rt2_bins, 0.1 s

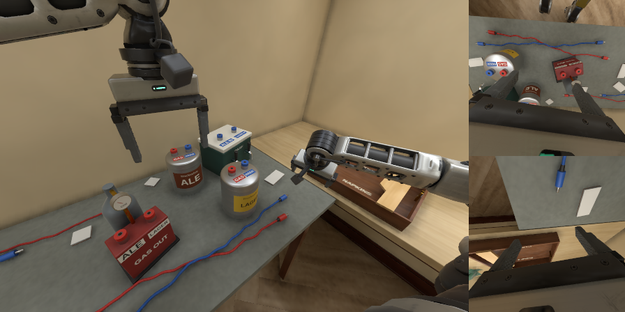R 410 -458 138, 29 -41 -86, 88 47 7, 108. L 399 -34 368, 1 1 -100, -3 100 1, 108. Base. Camera 121 -36 520, 76 -33 -56, -40 -92 0

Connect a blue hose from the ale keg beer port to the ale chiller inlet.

0 129 130 126 128 128 128 26 124 138 117 133 124 145 60 128 128 128
